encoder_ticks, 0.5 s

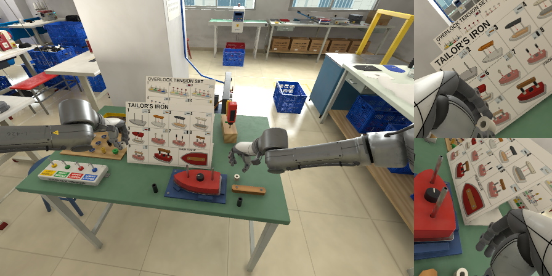R joints 79 44 -104 97 51 -24 47, 674 -50 92, 0 0 -100, 63 77 0, 38, tips 14 24 134, 26 78 136, 6 77 135, -11 43 71. L joints 59 87 -79 116 48 -43 65, 629 422 202, 0 0 -100, -100 0 0, 15, tips 16 -33 134, 25 -64 135, 7 -65 135, -11 -47 60. Torso joints 823. Base. Head 8 40. Camera 141 14 691, 75 10 -65, 14 -99 0
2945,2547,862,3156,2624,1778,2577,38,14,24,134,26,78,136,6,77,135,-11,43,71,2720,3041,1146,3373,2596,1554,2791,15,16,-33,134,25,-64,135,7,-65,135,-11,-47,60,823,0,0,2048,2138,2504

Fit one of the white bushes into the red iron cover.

2909,2528,870,3124,2599,1784,2576,38,14,23,135,26,77,135,6,78,135,-11,43,71,2720,3041,1146,3372,2596,1554,2790,0,11,-54,127,24,-57,133,6,-53,129,-11,-46,60,823,0,0,2048,2138,2504
